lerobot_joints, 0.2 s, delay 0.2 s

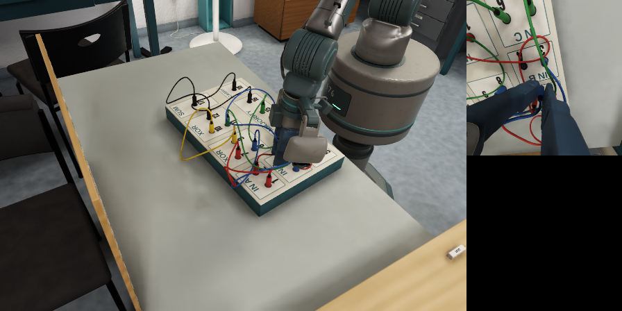R joints -34 39 90 -4 46 53, 557 339 854, 10 1 -99, 28 96 3, 10. Torso joints 94. Base. Camera 869 813 1402, -28 -66 -70, -93 36 3
{"j1.pos": -33.9, "j2.pos": 39.1, "j3.pos": 90.3, "j4.pos": -4.1, "j5.pos": 45.5, "j6.pos": 53.3, "grip.pos": 12, "t1.pos": 94.5, "forward.pos": 0.0, "left.pos": 0.0, "turn_left.pos": 0.0}

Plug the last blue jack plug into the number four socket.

{"j1.pos": -34.0, "j2.pos": 40.5, "j3.pos": 90.1, "j4.pos": -4.2, "j5.pos": 44.0, "j6.pos": 53.5, "grip.pos": 0, "t1.pos": 94.5, "forward.pos": 0.0, "left.pos": 0.0, "turn_left.pos": 0.0}
